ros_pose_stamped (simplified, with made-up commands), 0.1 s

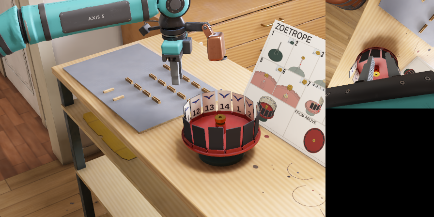R 674 -111 210, 0 -1 -100, 57 82 -1, 27. Camera 178 -1332 888, 30 81 -51, 92 -39 -8
pose: {position: {x: 0.6742, y: -0.1108, z: 0.2104}, orientation: {x: -0.299, y: -0.954, z: 0.003, w: 0.000}}
gripper: {position: 0.0273}

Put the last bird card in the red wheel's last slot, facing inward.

finished: true
